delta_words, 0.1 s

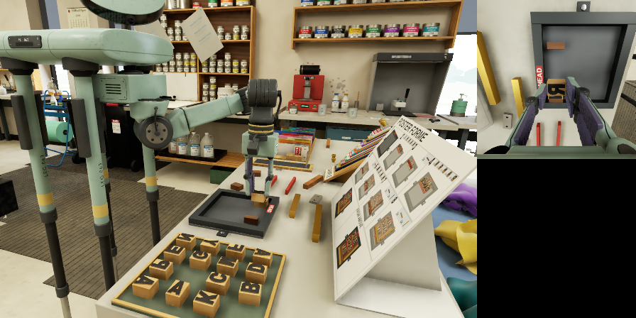R 59 299 725, 0 100 0, -95 0 32, 33. Base. Camera 365, 0 29 96, 100 -2 0

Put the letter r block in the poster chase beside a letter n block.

R down 2 close 6 B500500500
